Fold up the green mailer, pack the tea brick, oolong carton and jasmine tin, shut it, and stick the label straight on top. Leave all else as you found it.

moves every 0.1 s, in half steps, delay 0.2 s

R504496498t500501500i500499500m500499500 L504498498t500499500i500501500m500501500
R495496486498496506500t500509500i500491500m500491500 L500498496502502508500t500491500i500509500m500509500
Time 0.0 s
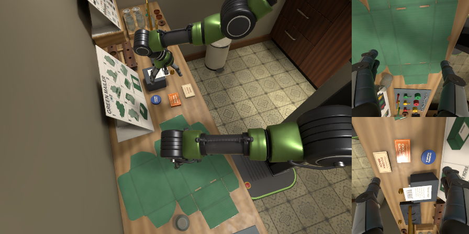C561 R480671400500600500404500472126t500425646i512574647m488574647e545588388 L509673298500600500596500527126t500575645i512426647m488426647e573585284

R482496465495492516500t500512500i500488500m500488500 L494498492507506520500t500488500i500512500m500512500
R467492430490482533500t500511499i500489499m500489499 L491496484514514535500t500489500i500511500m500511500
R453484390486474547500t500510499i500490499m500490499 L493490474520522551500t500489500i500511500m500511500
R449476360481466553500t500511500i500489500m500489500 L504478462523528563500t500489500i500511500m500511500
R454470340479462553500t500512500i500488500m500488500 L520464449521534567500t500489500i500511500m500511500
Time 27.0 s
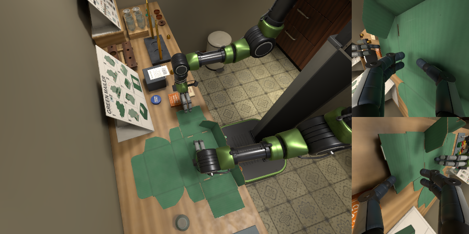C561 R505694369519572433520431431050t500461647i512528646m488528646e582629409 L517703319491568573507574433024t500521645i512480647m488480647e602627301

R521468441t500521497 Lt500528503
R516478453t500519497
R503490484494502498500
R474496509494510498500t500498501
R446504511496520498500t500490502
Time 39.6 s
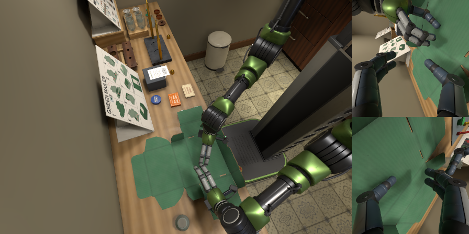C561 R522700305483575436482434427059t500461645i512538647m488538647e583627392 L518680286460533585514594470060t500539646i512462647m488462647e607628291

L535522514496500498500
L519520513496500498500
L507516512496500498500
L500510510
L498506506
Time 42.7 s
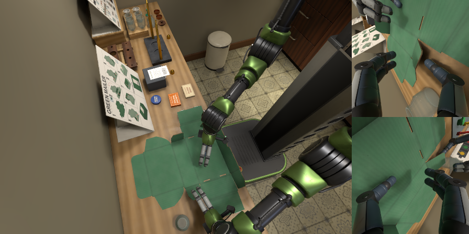C561 R522700305483575436482434427060t500461646i512538647m488538647e583627392 L514697266461558571528581449060t500539646i512462647m488462647e597623283

L488460543500502500500
L486462549502502502500
L483466555504504502500
L477480565506504504500
L474496573508504504500
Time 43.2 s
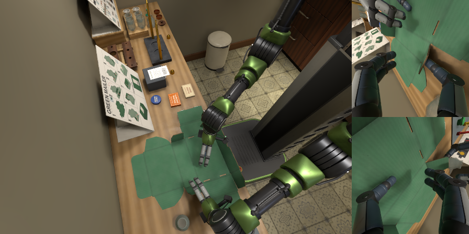C561 R522700305483575436482434427060t500461646i512538647m488538647e583627392 L511690274462559572527581448060t500540646i512462647m488462647e599625288

L474518575508502504500
L477538571
L481548559
L486548543t500499500
L491536522502498502500t500499500
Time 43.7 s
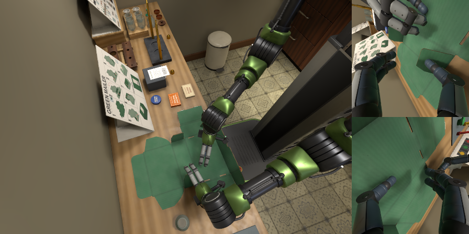C561 R522700305483575436482434427060t500461646i512538647m488538647e583627392 L506692289463555575525584451060t500540645i512462647m488462647e598625292

L492518502504496504500
L487492477510492506500
L478472455516488509500
L463468442518490509500t500501500
L453472438516492509500
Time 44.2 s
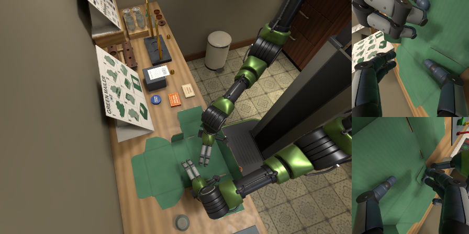C561 R522700305483575436482434427060t500461646i512538647m488538647e583627392 L504696291459551576524586455059t500538645i512462647m488462647e596624290

L451480446514496509500t500502500
L460486460514498509500
Rt500475498 L479492477512500507500
L500494492
L518488503504502504500
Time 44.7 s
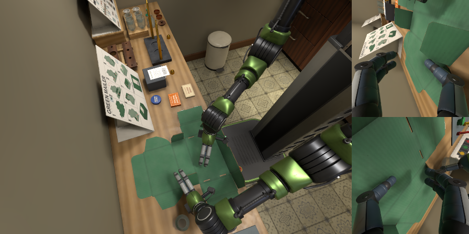C561 R522700305483575436482434427060t500461646i512538647m488538647e583627392 L495691280453539579520592467060t500539645i512462647m488462647e585617281

Rt500475499 L533478510502504502500
L541466514502506502500
L551460516502510500500t500499500
L559460519504512500500
L565466521504512500500
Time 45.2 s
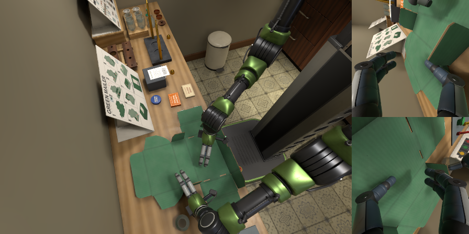C561 R522700305483575436482434427060t500460645i512538647m488538647e583627392 L499687281454535581516594469060t500539645i512462647m488462647e592621284

L569474521506510500500t500501500
Rt500476499 L573482522506510500500
L573494522504508498500t500503501
L573504524t500504501
Rt500476500 L567514523
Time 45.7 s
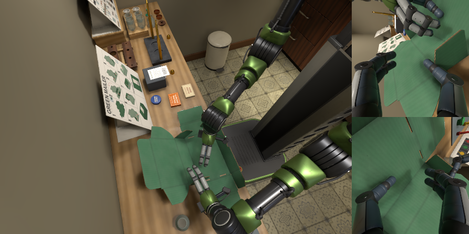C561 R522700305483575436482434427060t500460645i512538647m488538647e583627392 L512680284460533585513594469057t500536645i512462647m488462647e603626289

L559520521500502498500t500506500
L543524518498502498500
Rt500477499 L527526515496502496500t500506500
L511522512t500506500
L501516512t500507500
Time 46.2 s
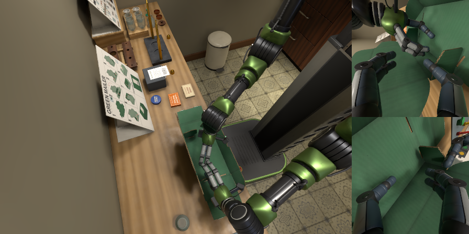C561 R522700305483575436482434427060t500460646i512538647m488538647e583627392 L524682288462534586513594468058t500537646i512462647m488462647e612629294

Lt500509500
Lt500511500
L500510504t500512501
Lt500514501
Lt500515501
